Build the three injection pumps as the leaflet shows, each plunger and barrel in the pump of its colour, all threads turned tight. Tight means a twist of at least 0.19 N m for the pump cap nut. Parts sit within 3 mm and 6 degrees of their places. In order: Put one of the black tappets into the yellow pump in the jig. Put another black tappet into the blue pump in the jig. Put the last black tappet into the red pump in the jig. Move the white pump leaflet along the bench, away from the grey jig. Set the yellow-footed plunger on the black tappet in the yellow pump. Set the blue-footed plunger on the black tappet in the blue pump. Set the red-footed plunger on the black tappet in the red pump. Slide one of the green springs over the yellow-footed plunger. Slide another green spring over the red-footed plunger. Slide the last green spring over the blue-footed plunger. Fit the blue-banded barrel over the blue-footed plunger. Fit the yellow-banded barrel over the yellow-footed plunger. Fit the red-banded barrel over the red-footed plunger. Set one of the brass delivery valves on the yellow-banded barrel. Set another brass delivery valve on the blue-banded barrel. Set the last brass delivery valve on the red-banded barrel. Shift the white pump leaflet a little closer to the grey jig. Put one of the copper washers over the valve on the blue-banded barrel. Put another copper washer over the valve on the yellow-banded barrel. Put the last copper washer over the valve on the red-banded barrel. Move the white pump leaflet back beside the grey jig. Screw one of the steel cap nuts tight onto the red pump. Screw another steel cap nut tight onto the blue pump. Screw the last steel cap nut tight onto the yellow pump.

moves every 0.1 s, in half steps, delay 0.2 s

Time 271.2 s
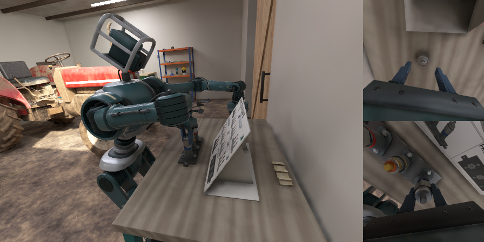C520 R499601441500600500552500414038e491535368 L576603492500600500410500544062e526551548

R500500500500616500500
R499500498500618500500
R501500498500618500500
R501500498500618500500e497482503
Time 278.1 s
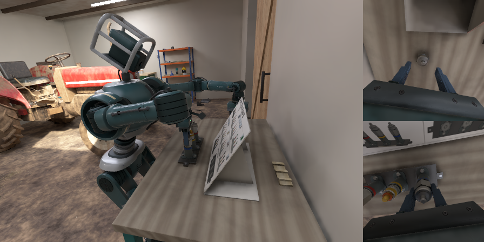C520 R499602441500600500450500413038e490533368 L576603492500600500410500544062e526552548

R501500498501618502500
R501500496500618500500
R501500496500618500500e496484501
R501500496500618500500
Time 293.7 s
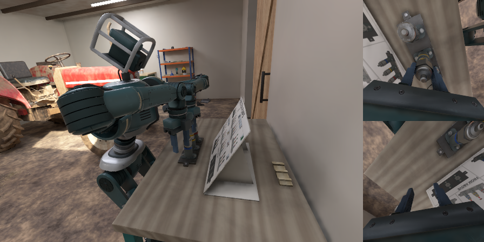C520 R492584397500600500568500573051e450523336 L506595462500600500437500577038e531545534

L500510500
L500512500500502500500
L500512500
L500510500
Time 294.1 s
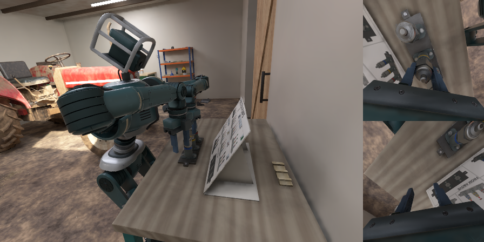C520 R492584397500600500568500573051e450523336 L506598462500600500437500578038e531547534

L500508500
L500508500
L500498500
hold
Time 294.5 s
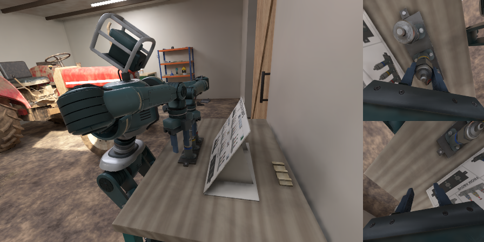C520 R492584397500600500568500573051e450523336 L506600462500600500437500578038e531548534

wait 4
L500498500500504500500
L500500500500536500500
L500502500500572500500
L500504500498590501500
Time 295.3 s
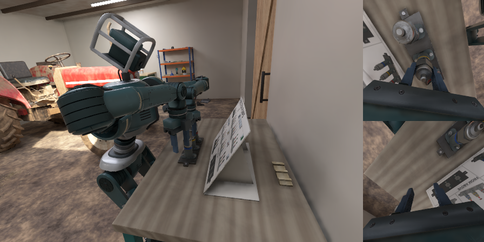C520 R492584397500600500568500573051e450523336 L506600462500600500446500584038e531548533

L500504500498596499500
L501504502498598499500
L501504502498596499500
L501502502498596499500
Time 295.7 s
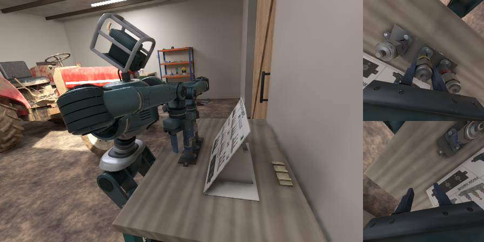C520 R492584397500600500568500573051e450523336 L506600462500600500512500599038e531549533

L501502502498596499500
L501502502498596501500
L501502504500596500500
L501504504498598501500
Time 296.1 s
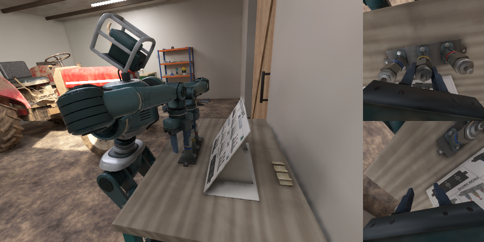C520 R492584397500600500568500573051e450523336 L506600462500600500574500567038e531550533

L501504504498596499500
L501502504498596499500
L501502504500596500500
L501502504500598500500
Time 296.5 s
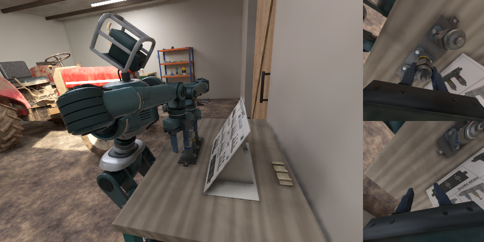C520 R492584397500600500568500573051e450523336 L506600462500600499600500502038e531551533

L503504503499596498500
L503504503499596498500
L503502503499596498500
L503502503499596498500
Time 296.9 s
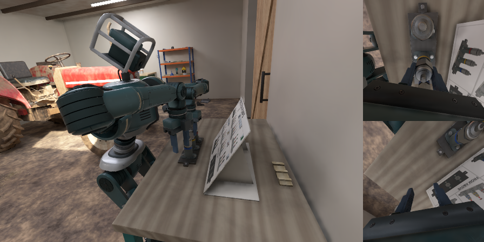C520 R492584397500600500568500573051e450523336 L506600462499600500571500429038e531552533

L503502503499596498500
L505504503499596498500
L505504503498596499500
L505502503498596499500
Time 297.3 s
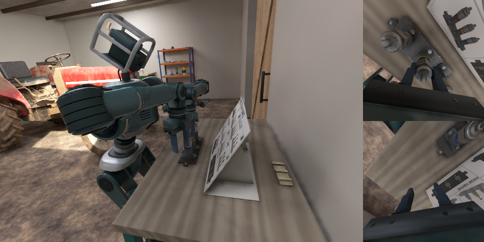C520 R492584397500600500568500573051e450523336 L506600462499600501507501400038e531553533

L504502501498596499500
L504502501498596499500
L504504501498596499500
L504502501496596499500
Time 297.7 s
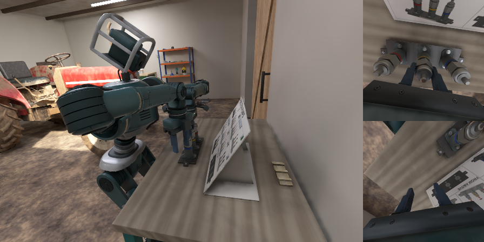C520 R492584397500600500568500573051e450523336 L506600462499600501448501415038e531553533

L504502501496596499500
L504504501498596499500
L502504499498596499500
L502502499498588501500
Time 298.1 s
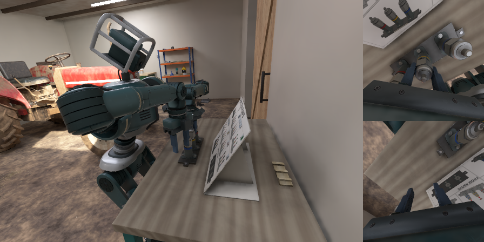C520 R492584397500600500568500573051e450523336 L506600462500600501405500470038e531554533

L502502499498554501500
hold
hold
L500500500500500500500
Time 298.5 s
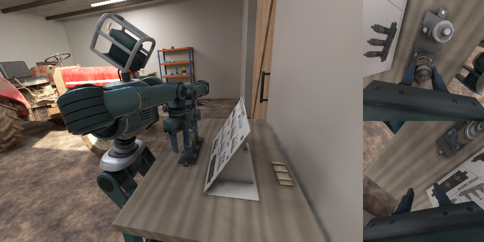C520 R492584397500600500568500573051e450523336 L506600462500600500401500511038e531554533

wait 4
L500500500500500500512
hold
hold
hold
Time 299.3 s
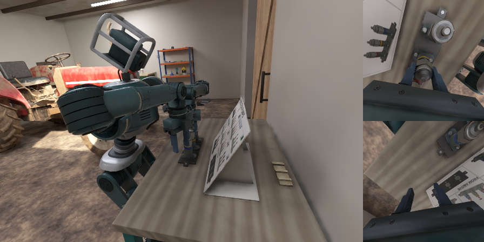C520 R492584397500600500568500573051e450523336 L506600462500600500401500511048e531554533

L500502500500478500500
L502502499500432500500
L502502499500396500500
L500502500501382502500
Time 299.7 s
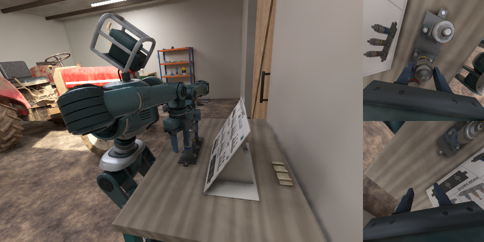C520 R492584397500600500568500573051e450523336 L506600462500600500400500499050e531555533

L500502500501382502500
L500500500500382500500
L500500500500382500500e501492502
L500500500500382500500
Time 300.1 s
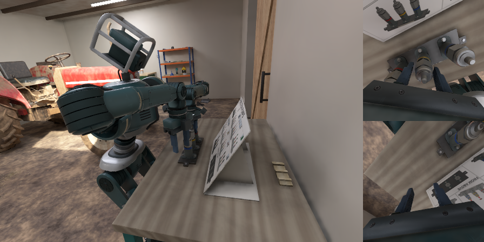C520 R492584397500600500568500573051e450523336 L506601462500600500435500424050e531555533

L500500500501384502500
L500500500501382502500
L500500500501382502500
L500500500500382500500
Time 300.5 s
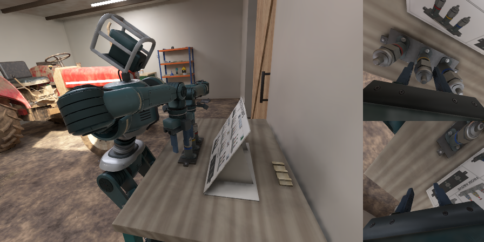C520 R492584397500600500568500573051e450523336 L506601462500600500516500401050e531555533

L500500500500382500500
L500500500501380502500
L500500500501380502500
L500500500502382501500e501494498
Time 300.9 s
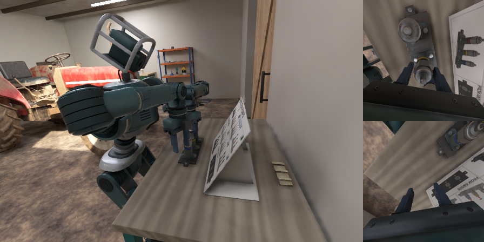C520 R492584397500600500568500573051e450523336 L506601462500600500586500449050e531555533

L500500500502384499500
L500500500500382500500
L500500500500382500500
L500500500501382502500
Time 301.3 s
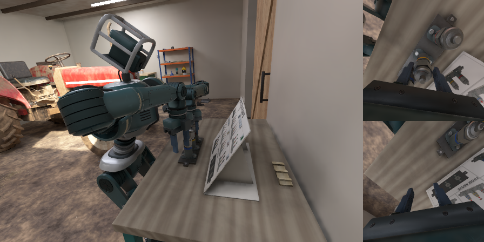C520 R492584397500600500568500573051e450523336 L506601462500600500590500544050e531555533

L500500500501382502500
L500500500501380502500
L500500500500380500500
L500500500502384499500
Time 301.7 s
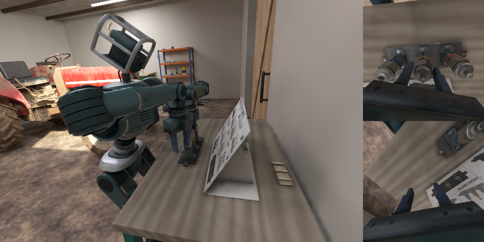C520 R492584397500600500568500573051e450523336 L506601462500600500524500597050e531555533

L500500500502404501483e501496502
L500500500501448502500
hold
hold
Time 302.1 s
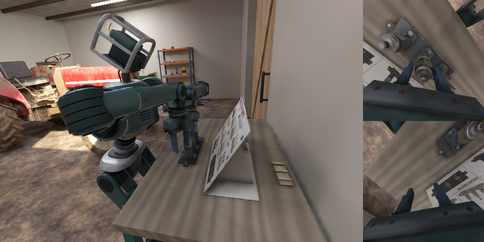C520 R492584397500600500568500573051e450522336 L506600462500600500461500592044e531555533

hold
hold
L498502501500524500500
L498502501499568498500
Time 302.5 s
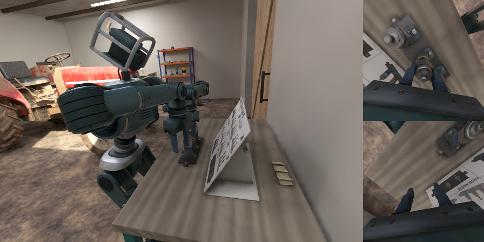C520 R492584397500600500568500573051e450522336 L506601462500600500459500591038e531555533

L498502501499604498500
L498502501499618498500
L499502502498620499500
L499502502498620499500
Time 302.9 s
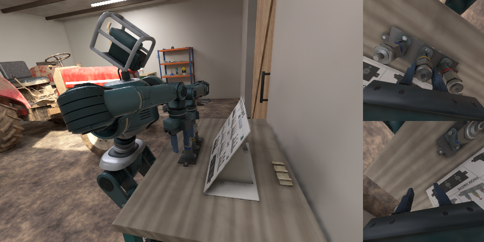C520 R492584397500600500568500573051e450522336 L506601462500600500533500594038e531555533

L499502502498620501500
L499502504498620501500
L499502504498622501500
L501502504500620500500
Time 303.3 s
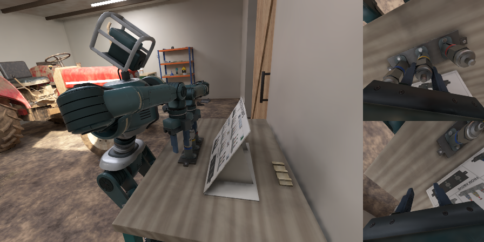C520 R492584397500600500568500573051e450522336 L506601462500600500589500545038e531555533

L501500504500620500500
L502500506499620498500
L504500505498618499500
L504500505499618498500e500496508
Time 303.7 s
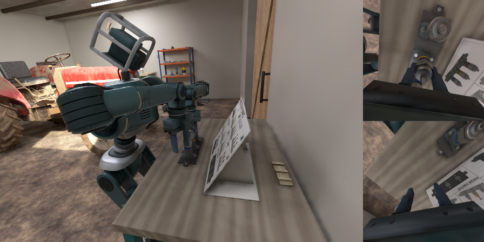C520 R492584397500600500568500573051e450522336 L506601462500600500592500460038e531556533

L504500505499618498500
L505500503499620498500
L505500503499620498500
L505500503497620497500
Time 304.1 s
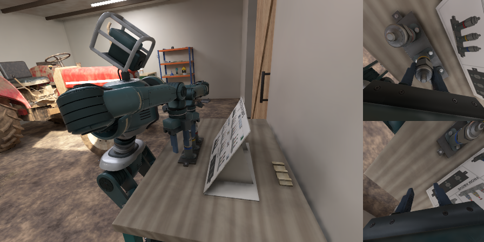C520 R492584397500600500568500573051e450522336 L506601462499600501518501402038e531555533

L505500503497620497500
L504500501498618499500
L504500501498618499500
L504500501498620499500e500496508
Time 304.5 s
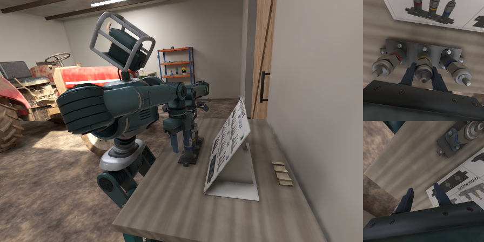C520 R492584397500600500568500573051e450522336 L506601462500600501437501423038e531555533

L504500499496620499500
L504500499496620499500
L504500499498598499500
L502500499498550501500
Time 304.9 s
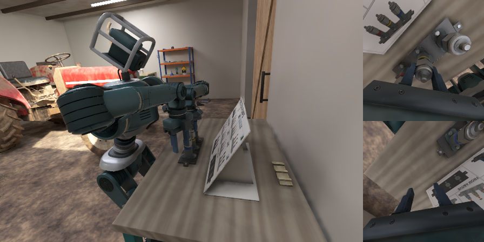C520 R492584397500600500568500573051e450522336 L506601462500600501401500489038e531555533

L502500499498514501500
hold
hold
L502500499498500501512
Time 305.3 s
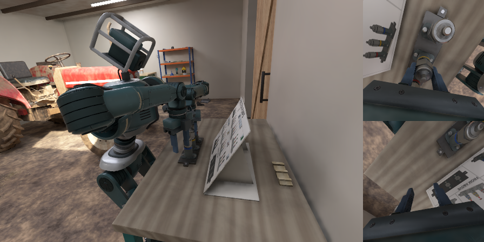C520 R492584397500600500568500573051e450522336 L506601462500600500401500512038e531555533

hold
hold
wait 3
L499500498500500500500
hold
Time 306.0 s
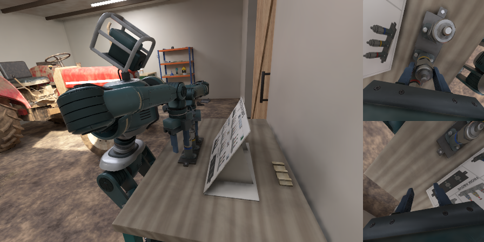C520 R492584397500600500568500573051e450522336 L506601462500600500401500511050e531555534

L500500500500478500500
L500500500500432500500
L500500500501396502500e500496500
L500500500501384502500
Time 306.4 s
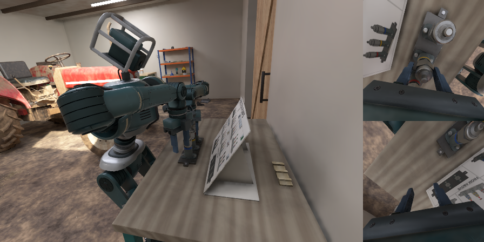C520 R492584397500600500568500573051e450522336 L506601462500600500400500499050e531555533

L500500500501382502500
L500500500500382500500
L500500500500382500500
L500500500501382502500
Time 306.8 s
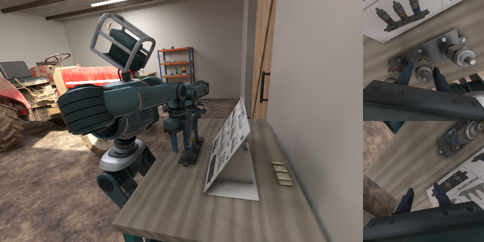C520 R492584397500600500568500573051e450523336 L506601462500600500435500424050e531555533

L500500500501382502500e500496500
L500500500501382502500
L500500500501382502500
L500500500501382502500
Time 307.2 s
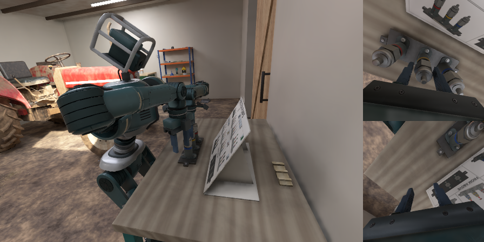C520 R492584397500600500568500573051e450523336 L506601462500600500517500401050e531555533

L500500500502382499500
L500500500502382499500e501496498
L500500500501382502500
L500500500501380502500
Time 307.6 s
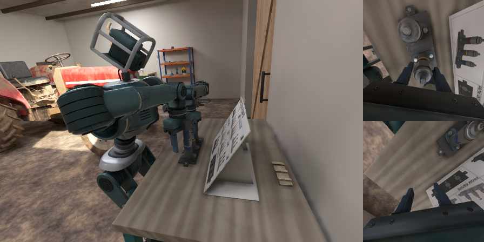C520 R492584397500600500568500573051e450523336 L506601462500600500591500458050e531555533

L500500500500382500500
L500500500500382500500
L500500500501382502500e501496502
L500500500501382502500
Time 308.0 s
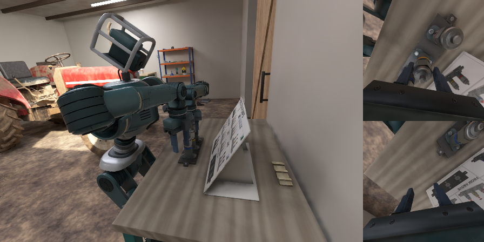C520 R492584397500600500568500573051e450523336 L506601462500600500590500543050e531556533

L500500500502382499500
L498500501502382499500
L498500501501382502500
L500500500501382502500
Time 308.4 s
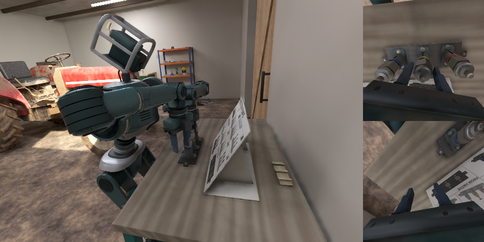C520 R492584397500600500568500573051e450523336 L506601462500600500525500597050e531555533

L500500500501404502483
L500500500500450500500
hold
hold
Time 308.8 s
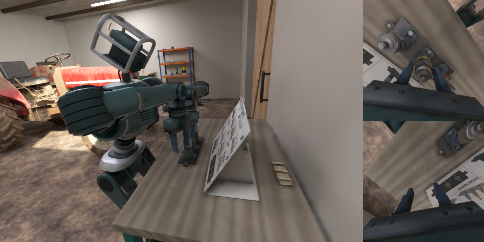C520 R492584397500600500568500573051e450523336 L506601462500600500461500592038e531556533

hold
hold
L500500500500522500500
L500500500500568500500
L501500502499602498500e499496502
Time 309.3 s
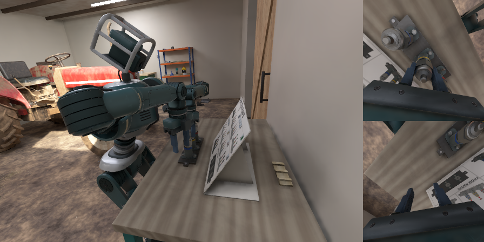C520 R492584397500600500568500573051e450523336 L506601462500600500462500592038e531556533

L501500502499616498500
L501500502499618498500
L501500502498620499500
L501500502498618499500
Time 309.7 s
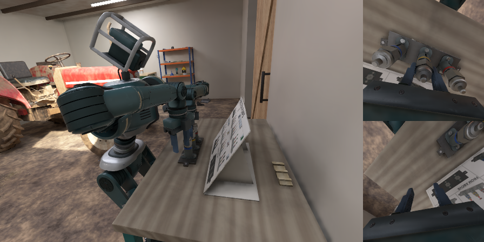C520 R492584397500600500568500573051e450522336 L506601462500600500534500594038e531555533

L501500502498618499500
L501500504498618499500
L501500504498618501500
L501500504500616500500
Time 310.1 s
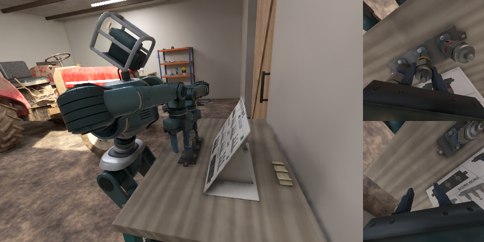C520 R492584397500600500568500573051e450522336 L506601462500600500597500523038e531556533

L503500503499618498500
L503500503499618498500
L503500503499618498500
L503500503498618499500
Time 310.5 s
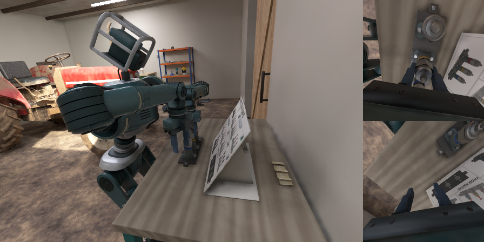C520 R492584397500600500568500573051e450522336 L506601462500600500587500450038e531556533

L503500503498616499500e500492506
L503500503498618499500
L504500501498618499500
L504500501498618499500
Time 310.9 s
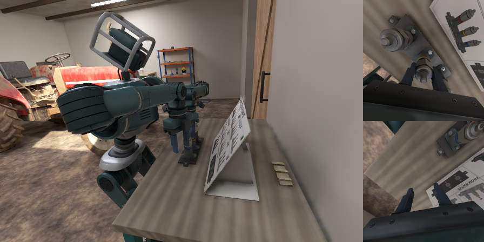C520 R492584397500600500568500573051e450523336 L506601462499600501506501400038e531555533

L504500501498618499500
L504500501498616499500
L502500501496616499500
L502500501496618499500
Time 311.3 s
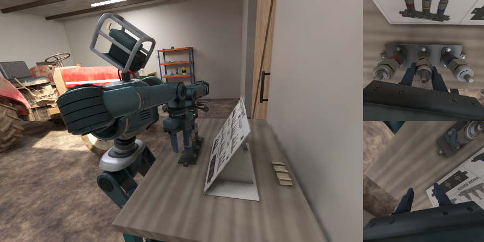C520 R492584397500600500568500573051e450523336 L506601462500600501435501424038e531555532

L502500501498618499500
L502500499498596501500e500496506
L502500499498550501500
hold
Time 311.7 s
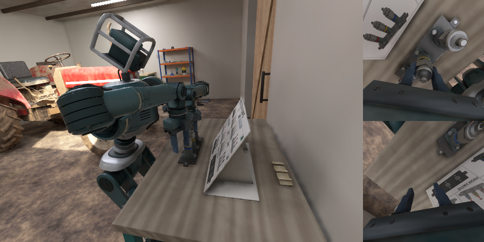C520 R492584397500600500568500573051e450522336 L506601462500600501400500505038e531555533

hold
hold
L502500499498500501512
hold
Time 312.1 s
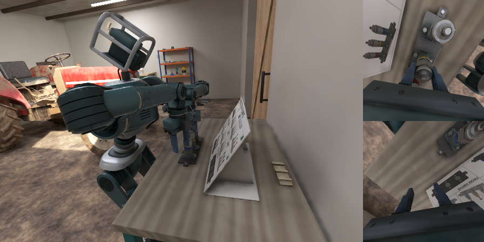C520 R492584397500600500568500573051e450522336 L506601462500600500401500511038e531555533

hold
hold
L498500501500478500500
L500500500500432500500
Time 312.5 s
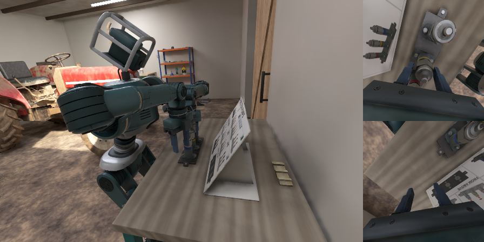C520 R492584397500600500568500573051e450522336 L506601462500600500401500511050e531555533

L500500500501396502500
L500500500501386502500
L500500500502382501500e502498501
L500500500501382502500
